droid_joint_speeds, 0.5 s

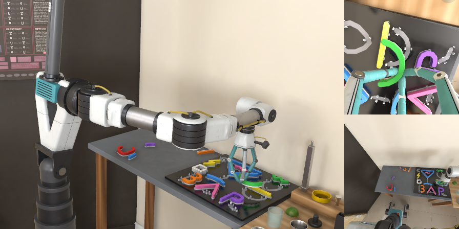R joints 95 82 -89 83 -90 89 19, 494 -547 68, 0 0 -100, -95 32 0, 7, tips 0 -14 199, 7 4 198, -6 4 198. Torso joints 265. Base. Camera -766 -1399 833, 67 66 -32, 71 -70 5

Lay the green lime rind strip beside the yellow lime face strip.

[-0.04, 0.02, 0.00, -0.04, 0.00, -0.05, 0.00, 0.96, 0.000, 0.000, 0.000, 0.000, 0.002, 0.002, -0.002, 0.000, 0.000, 0.000, 0.000, 0.000, 0.000]
